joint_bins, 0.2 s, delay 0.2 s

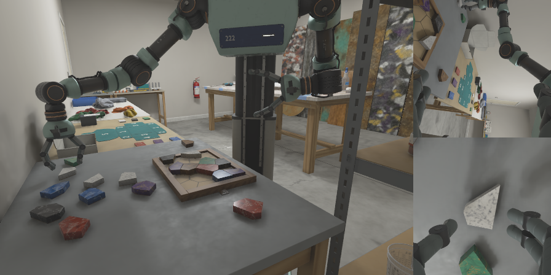R joints 20 41 55 38 -83 23, 465 -581 45, 0 1 -100, 71 -71 -1, 62, tips 0 -40 146, 12 39 146, -12 39 147. L joints -41 11 134 89 -83 92, 203 28 252, 0 -99 -15, -4 -15 99, 126, tips 0 75 145, 12 -74 147, -12 -74 147. Torso joints 859. Base. Camera 1050 97 328, -92 -27 -27, -28 96 -3

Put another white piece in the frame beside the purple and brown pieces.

129 127 127 128 127 127 126 128 128 128 128 128 128 128 128 128 128 128 128 128 128 128 255 128 128 128 128 128 128 128 128 128 128 128 128 128
